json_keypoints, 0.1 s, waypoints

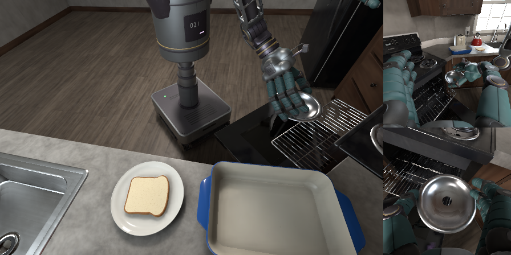R 832 78 883, 77 16 -61, 31 -94 14, 157, tips 0 -101 232, 37 84 236, 0 84 236, -37 106 233. L 687 321 1180, 67 -74 -7, -74 -67 -4, 202, tips 0 120 232, 37 -117 234, 0 -117 234, -37 -117 234. Camera 1072 -575 1424, -55 29 -78, 54 84 -6
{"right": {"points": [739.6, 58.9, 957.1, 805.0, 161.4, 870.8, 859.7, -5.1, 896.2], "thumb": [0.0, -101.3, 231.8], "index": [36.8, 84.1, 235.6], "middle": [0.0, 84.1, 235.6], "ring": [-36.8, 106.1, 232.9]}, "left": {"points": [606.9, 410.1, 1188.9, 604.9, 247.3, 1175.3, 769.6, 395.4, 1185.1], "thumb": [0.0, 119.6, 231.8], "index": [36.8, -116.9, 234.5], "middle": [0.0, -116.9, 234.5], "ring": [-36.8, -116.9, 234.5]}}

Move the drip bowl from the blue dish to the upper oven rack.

{"right": {"points": [747.6, 88.3, 919.9, 809.4, 188.3, 835.5, 868.7, 39.2, 857.5], "thumb": [0.0, -89.8, 233.7], "index": [36.9, 83.8, 235.6], "middle": [0.0, 83.8, 235.6], "ring": [-36.9, 84.6, 236.8]}, "left": {"points": [606.8, 410.6, 1188.6, 604.5, 247.8, 1175.0, 769.5, 395.6, 1185.2]}}
